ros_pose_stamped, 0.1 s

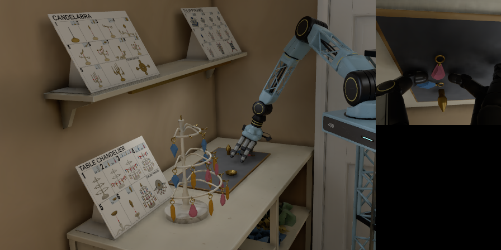R 240 -708 18, 28 -20 -94, 74 67 7, 42, tips 0 -34 158, 30 125 157, 0 31 160, -30 123 159. Base. Camera 1190 1319 788, -29 -92 -26, -95 31 -5
pose: {position: {x: 0.2397, y: -0.7077, z: 0.0183}, orientation: {x: 0.404, y: 0.898, z: -0.036, w: 0.172}}
gripper: {position: 0.0421}
thumb: {thumb_x: 0.0000, thumb_y: -0.0339, thumb_z: 0.1579}
index: {index_x: 0.0303, index_y: 0.1247, index_z: 0.1567}
middle: {middle_x: 0.0000, middle_y: 0.0314, middle_z: 0.1602}
ring: {ring_x: -0.0303, ring_y: 0.1228, ring_z: 0.1587}
base: {forward: 0.0000, left: 0.0000, turn_left: 0.000}

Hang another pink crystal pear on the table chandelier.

pose: {position: {x: 0.2404, y: -0.7073, z: 0.0130}, orientation: {x: 0.404, y: 0.897, z: -0.037, w: 0.174}}
gripper: {position: 0.0423}
thumb: {thumb_x: 0.0000, thumb_y: -0.0333, thumb_z: 0.1581}
middle: {middle_x: 0.0000, middle_y: 0.0306, middle_z: 0.1601}
ring: {ring_x: -0.0303, ring_y: 0.1247, ring_z: 0.1569}
base: {forward: 0.0000, left: -0.0001, turn_left: 0.000}
